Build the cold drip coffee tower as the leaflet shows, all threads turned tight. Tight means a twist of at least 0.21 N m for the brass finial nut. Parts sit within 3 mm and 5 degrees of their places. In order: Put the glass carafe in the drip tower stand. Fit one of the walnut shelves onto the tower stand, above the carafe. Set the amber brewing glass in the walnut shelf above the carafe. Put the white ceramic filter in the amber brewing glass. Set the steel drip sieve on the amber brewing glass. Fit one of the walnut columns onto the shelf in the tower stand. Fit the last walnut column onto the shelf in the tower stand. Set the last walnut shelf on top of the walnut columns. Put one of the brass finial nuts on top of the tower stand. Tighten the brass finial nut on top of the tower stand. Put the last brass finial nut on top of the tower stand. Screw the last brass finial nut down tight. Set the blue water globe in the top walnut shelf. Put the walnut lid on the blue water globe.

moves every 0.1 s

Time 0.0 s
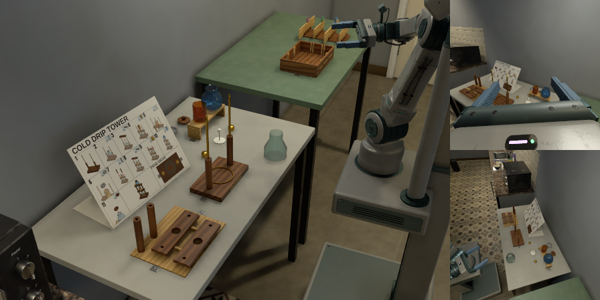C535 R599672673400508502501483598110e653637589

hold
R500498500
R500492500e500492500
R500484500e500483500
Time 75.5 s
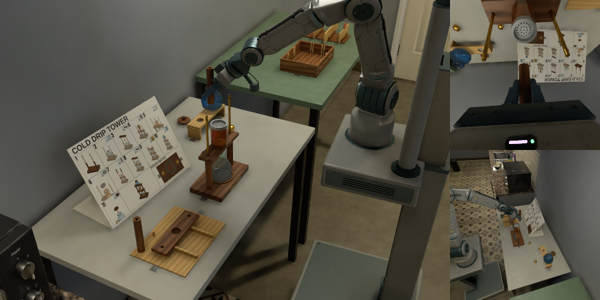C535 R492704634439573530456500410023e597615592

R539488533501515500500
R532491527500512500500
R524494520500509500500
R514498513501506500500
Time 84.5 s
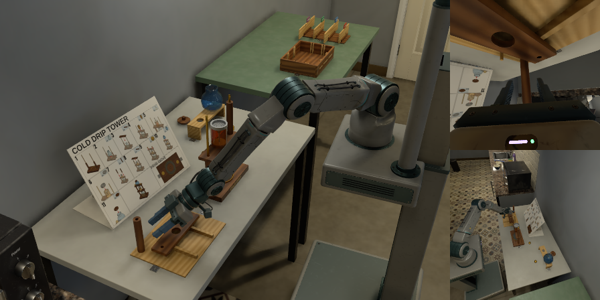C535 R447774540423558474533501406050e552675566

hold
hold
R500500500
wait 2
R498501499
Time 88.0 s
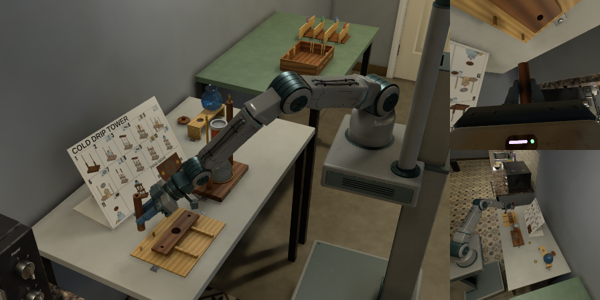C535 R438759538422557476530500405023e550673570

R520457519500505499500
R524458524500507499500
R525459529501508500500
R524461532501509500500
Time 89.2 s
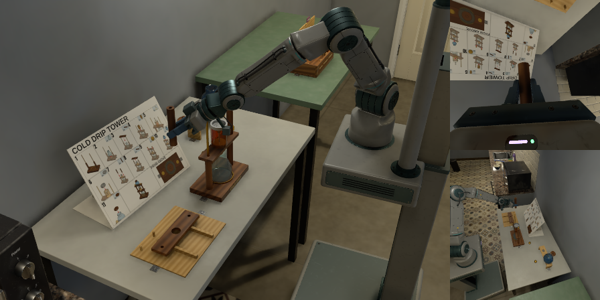C535 R462711584419558507491500400023e582630576

R519470543500509500500
R525475540501507500500
R531480537501506500500
R535487533
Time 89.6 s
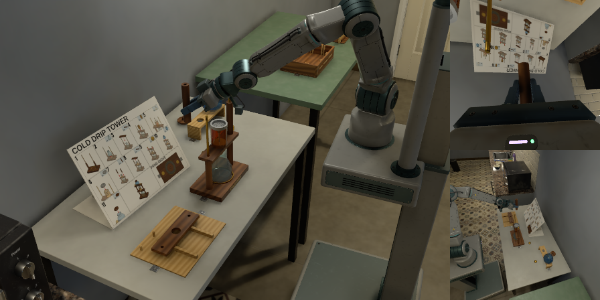C535 R473702600420558515482500402023e593622580

R536492528500503500500
R530497522
R523499515500502501500
R513501508
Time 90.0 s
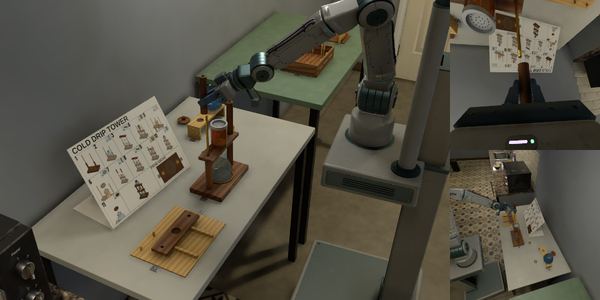C535 R485700608420557517479500402023e603616585

R507502504
R502503502
R500503501
R500503500
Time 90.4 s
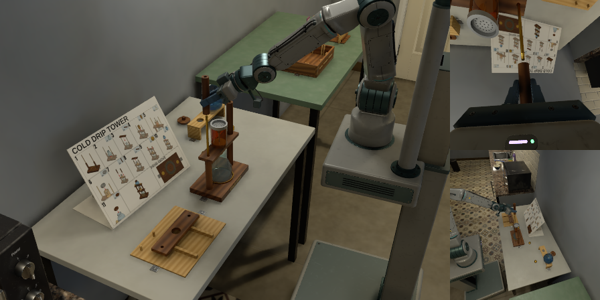C535 R486701609420557517479500402023e603616585

hold
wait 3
R500501500
R500503500
R500505500
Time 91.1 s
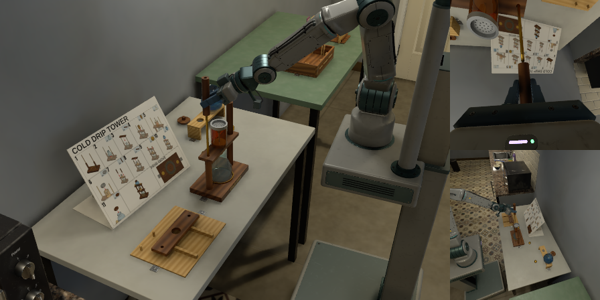C535 R486702609420557517479500402023e603616585

R500506500e497503495
R500506501e496503495
R500506500
R500506501
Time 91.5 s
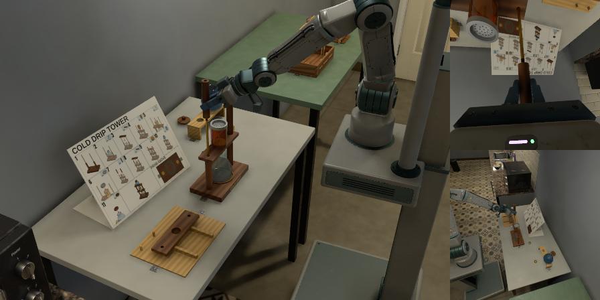C535 R486705609420557517479500402023e601617583

R501506500
R501505500
R500505500
R500506501
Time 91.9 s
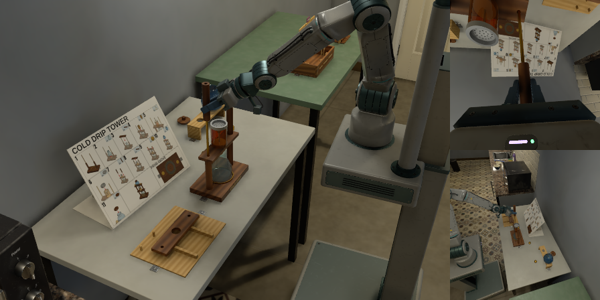C535 R486707609420557517479500402023e600618582

R500505500
hold
hold
hold
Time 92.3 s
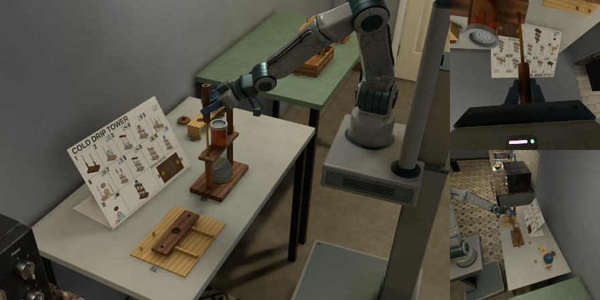C535 R486708609420557517479500402023e599618582

R500504501
R500509501
R500519500
R500528500
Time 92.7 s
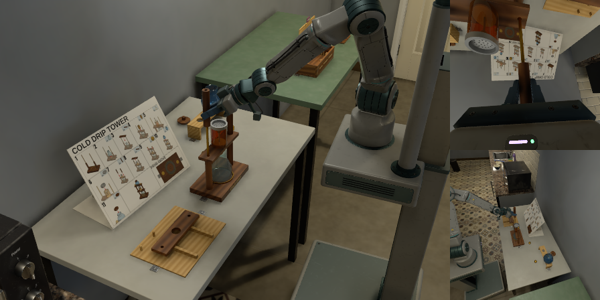C535 R486714609420557517479500402023e596620581

R500535500
R500538500
R501540500
R501540500
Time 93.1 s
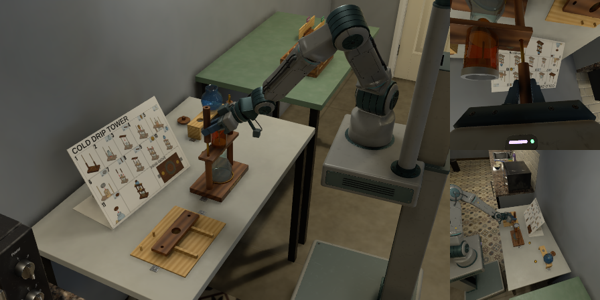C535 R486731609420557517479500402023e586628575

R500536500
R500531500
R501522500e486517490
R501514500e492512492
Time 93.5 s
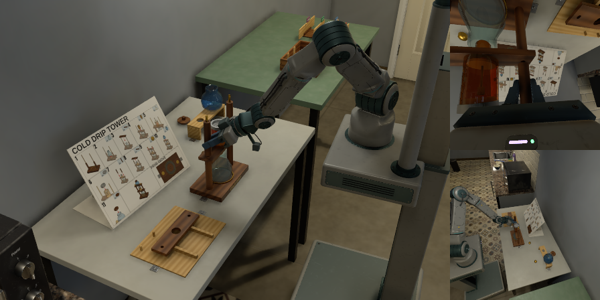C535 R486742609420557517479500402023e577637570

R500507500
hold
hold
R500501501500500499517
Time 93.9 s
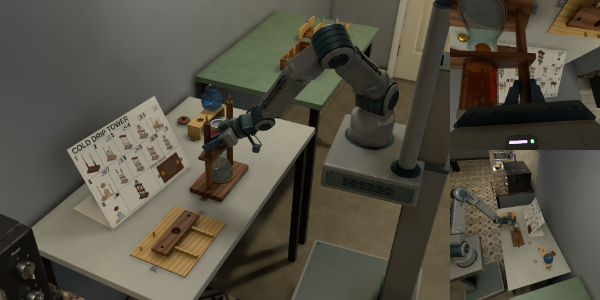C535 R486743609420557517479500402024e576638569

hold
hold
hold
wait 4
R503498499
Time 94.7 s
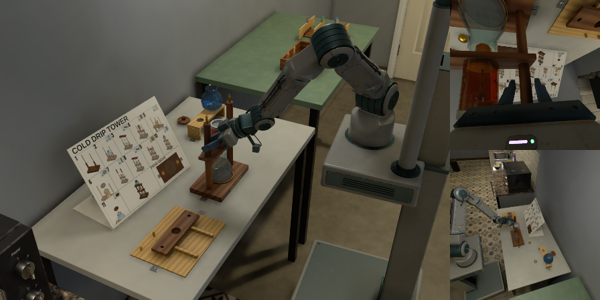C535 R486743609420558517479500402040e576638570

R507495499
R514490497
R520485496
R524478495
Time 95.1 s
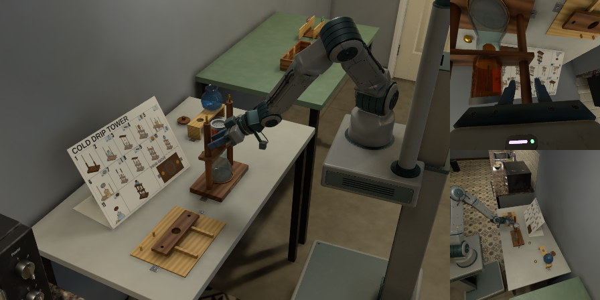C535 R493739608420558517479500402040e582634570

R524472496500500500507
R517464497
R510456498500500500514
R504450499
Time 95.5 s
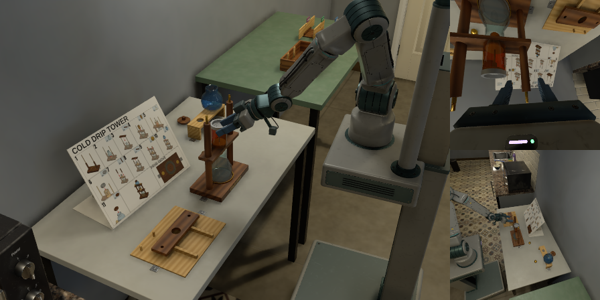C535 R499722606420558517479500402054e597622576

R502446500500500500507
R500445500
R499446500500500501505
R499451500
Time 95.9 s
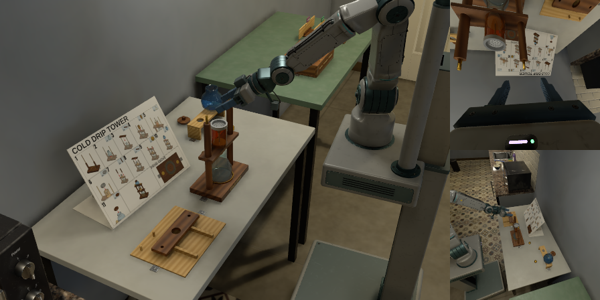C535 R499699606420557517479500402066e615614584

R499458500
R499471500
R499484501
R500494501
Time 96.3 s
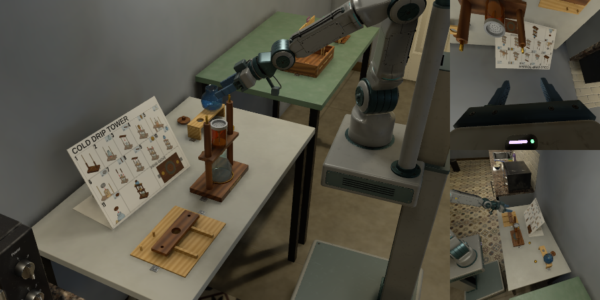C535 R499689606420557517479500402066e623613585

hold
hold
hold
hold
R499500500501500499500
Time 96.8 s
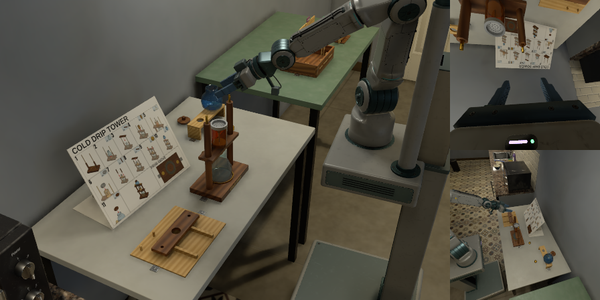C535 R499689606420557517479500402066e623613585

R498500498503499499500
R495500495504498499500
R493501493506497498500
R490502490508495497500
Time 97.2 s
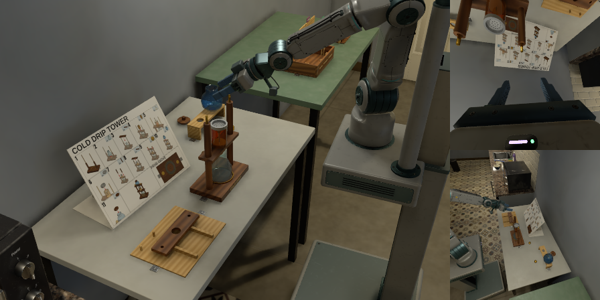C535 R497689604421558519482507402066e621614582

R487505487510494496500
R485510484512493494500e484512478
R483515481513491492500e480515475
R482522477513489491500e476516477
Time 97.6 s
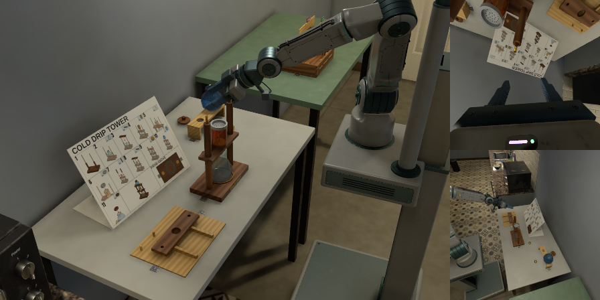C535 R490694597424562520495526403066e615619574

R480530476512487489500e471518479
R479538475512486487500e466521481
R479547472511484486500e461523484
R480555471509482485500e457525488
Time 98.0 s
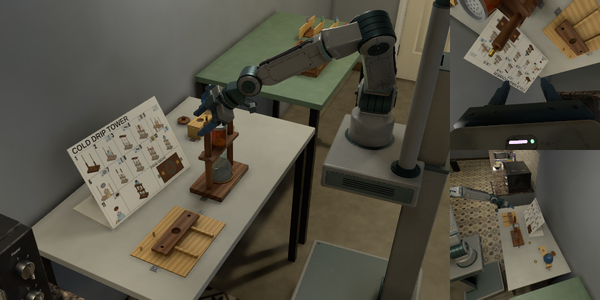C535 R481712586433573516522540411066e601628565

R481562471506480484500e453527493
R484567472502479484500e451528498
R487570471499479484500e450529504
R489569471496479486500e450530510
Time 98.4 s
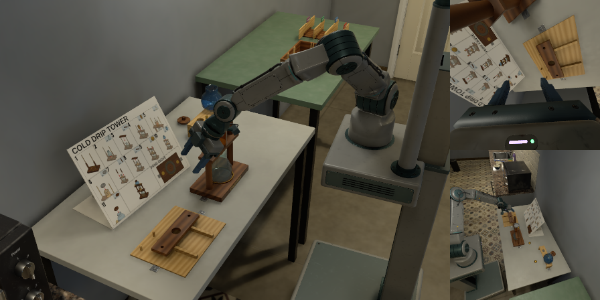C535 R475740574450586501555533423066e581640563

R491565471492479488500e451530515
R492559472489480490500e453530519
R493552473487481493500e456529523
R493544474485483496500e460528526
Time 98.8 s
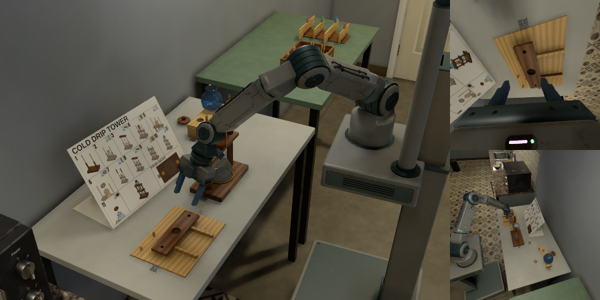C535 R471765562465590475578513438066e561653570

R492535476484486498500
R491526480484489500500
R490518483485491502500
R489512487487493504500
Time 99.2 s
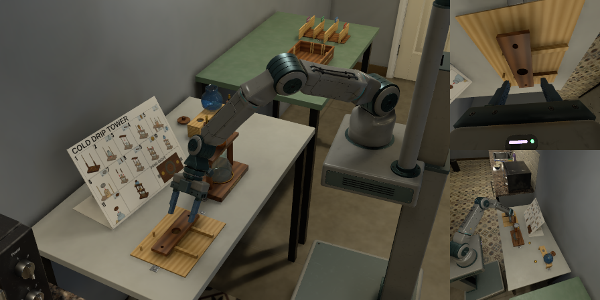C535 R467776554470582451586501450066e548664581

R490507490489495504500
R492504494491497504500
R493501496493498503500
R496501498
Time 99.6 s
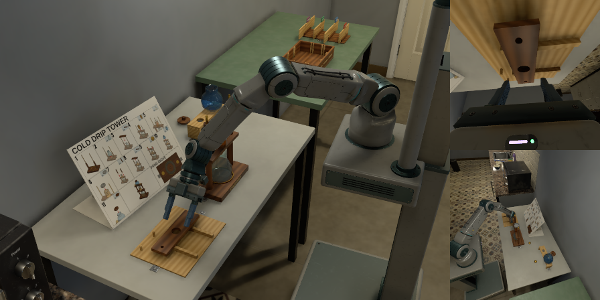C535 R464778551469574440589500453066e543669587

R498500499
hold
hold
hold
R500501499
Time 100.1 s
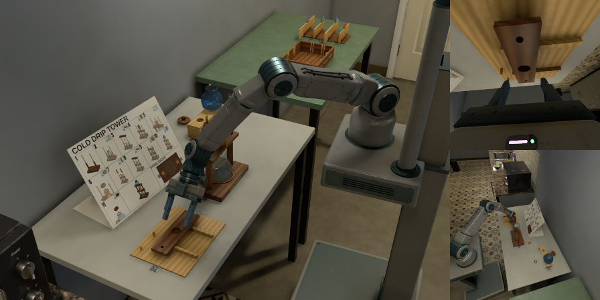C535 R464778551469574440589500453066e543670587

R499504497
R497509493
R495513489499500501500
R493516486
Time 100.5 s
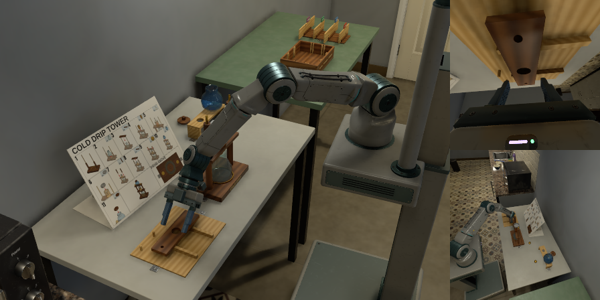C535 R462782547468573440589500454066e542674586

R493517485
R493516487
R495513490
R497508494
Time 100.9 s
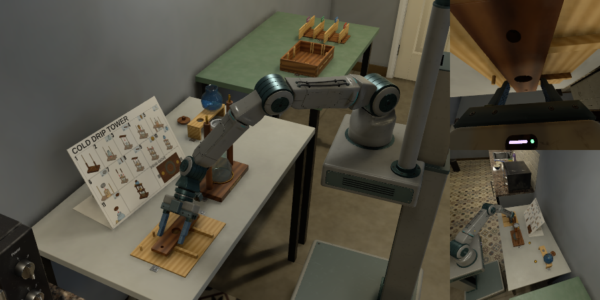C535 R459788542468573440589500454066e540682585

R498503497
hold
hold
hold
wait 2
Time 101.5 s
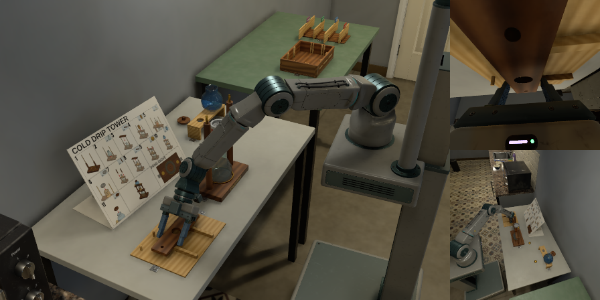C535 R459789542468573440589500453066e540683584

R500500500500500500479
hold
hold
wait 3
R500498500
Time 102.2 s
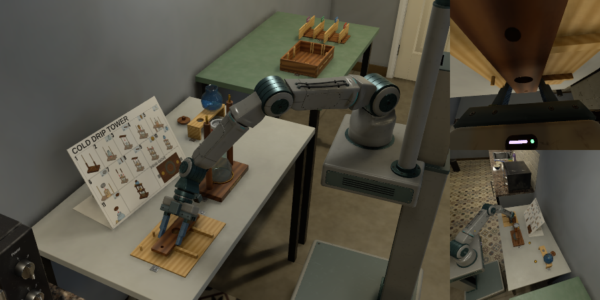C535 R459789542468573440589500453055e540683584

R500494500
R501487500
R503479502
R507470505
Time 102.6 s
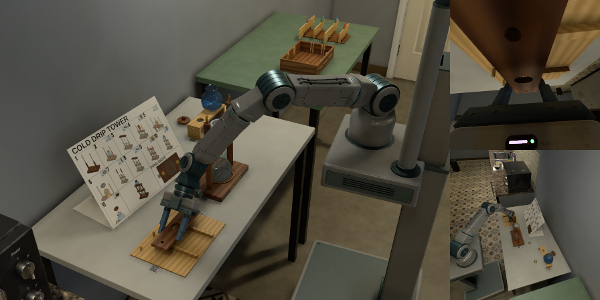C535 R460782542468573440588500453055e541679584

R511463508
R516458512500501500500
R521455515e519453505
R525454518500501500500e523451507
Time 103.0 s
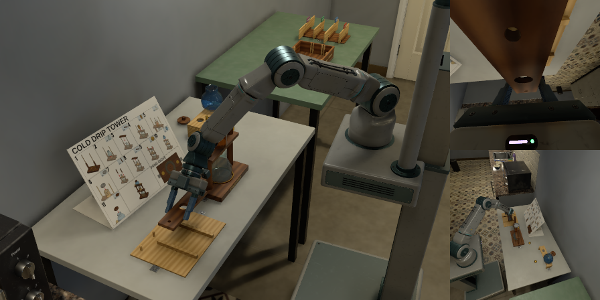C535 R466767547467573440588501452055e547661587

R528455519500502500500e526452509
R529455520499502500500e528453512
R529455520
R528454520500501500500
